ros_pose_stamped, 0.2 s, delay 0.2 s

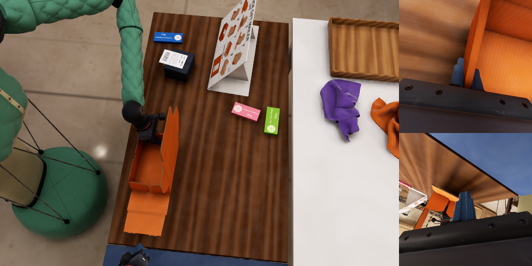R 644 -350 81, 1 71 -71, -71 -49 -50, 0. L 645 100 28, 44 -15 -89, -1 -99 16, 9. Base. Camera 876 -509 1480, -4 42 -91, 99 11 0
right_pose: {position: {x: 0.6443, y: -0.3503, z: 0.0809}, orientation: {x: -0.851, y: 0.357, z: 0.146, w: 0.355}}
right_gripper: {position: 0.0000}
left_pose: {position: {x: 0.6450, y: 0.0996, z: 0.0277}, orientation: {x: 0.971, y: 0.013, z: 0.223, w: 0.082}}
left_gripper: {position: 0.0088}
base: {forward: 0.0000, left: 0.0000, turn_left: 0.000}

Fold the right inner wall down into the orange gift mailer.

right_pose: {position: {x: 0.6451, y: -0.3059, z: 0.0376}, orientation: {x: -0.852, y: 0.357, z: 0.146, w: 0.355}}
left_pose: {position: {x: 0.6456, y: 0.0981, z: 0.0267}, orientation: {x: 0.973, y: 0.007, z: 0.226, w: 0.054}}
left_gripper: {position: 0.0000}
base: {forward: 0.0001, left: 0.0000, turn_left: 0.000}
